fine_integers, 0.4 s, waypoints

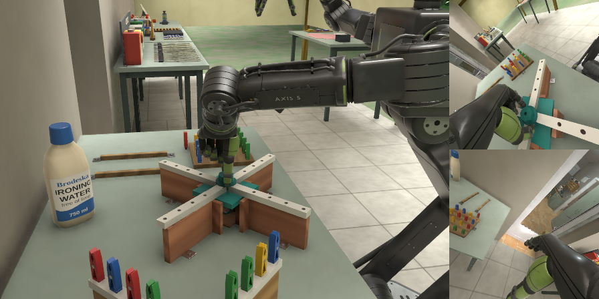R 352 -382 384, 0 0 -100, 100 0 0, 96, tips 15 -12 123, 21 106 124, 4 106 125, -13 107 122, -28 104 102. L 514 317 110, 0 2 -100, -9 100 2, 24, tips 15 -19 124, 15 -74 125, 7 -43 74, -10 -41 66, -21 -40 59. Base. Camera 506 1062 464, 1 -93 -38, -100 -2 0
35205,-38157,38360,-22180,-22190,30,9600,1494,-1206,12306,2111,10566,12424,395,10633,12532,-1254,10669,12162,-2815,10436,10223,51402,31741,10969,1462,-31352,-273,2434,1491,-1937,12403,1516,-7436,12529,655,-4306,7405,-984,-4098,6559,-2144,-3975,5917,0,0,0

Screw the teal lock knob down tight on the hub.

35232,-38173,38352,-22172,-22183,24,9600,1492,-1200,12307,2112,10562,12425,393,10631,12533,-1256,10666,12164,-2816,10434,10224,51390,31571,11016,12274,-28966,-54,2425,1439,-1955,12404,1535,-7495,12513,664,-4308,7354,-986,-4012,6598,-2077,-3925,5965,9,-10,1
